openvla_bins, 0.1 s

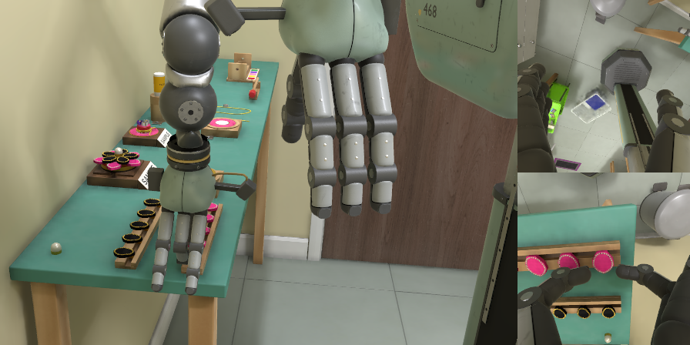R -104 118 895, -4 90 43, -10 43 -90, 27, tips 0 -23 129, 23 101 131, 0 21 131, -23 101 131. L 49 -14 494, -4 92 39, -24 -39 89, 126, tips 0 76 145, 23 -74 147, 0 -74 147, -23 -74 147. Base. Camera 488, 4 -92 -39

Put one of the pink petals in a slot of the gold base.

128 131 129 128 128 128 53 128 128 128 128 128 128 128 128 128 128 128 128 128 128 128 128 128 128 255 128 128 128 128 128 128 128 128 128 128 128 128 128 128 128
